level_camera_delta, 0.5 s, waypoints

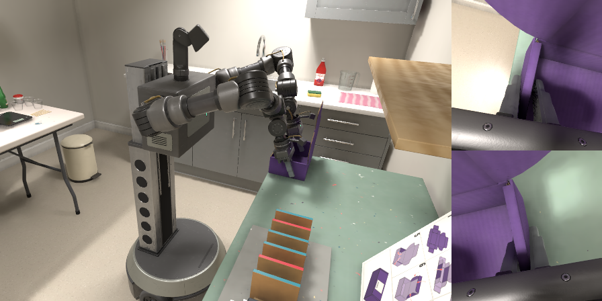R 299 608 1029, 37 92 -15, -37 -1 -93, 9. L 385 590 1233, 39 90 -18, -36 -2 -93, 18. Base. Camera 1491, 2 45 89, 100 -5 0

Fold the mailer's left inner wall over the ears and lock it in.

R501504501499500499491 L502504503503499500482 B500500500
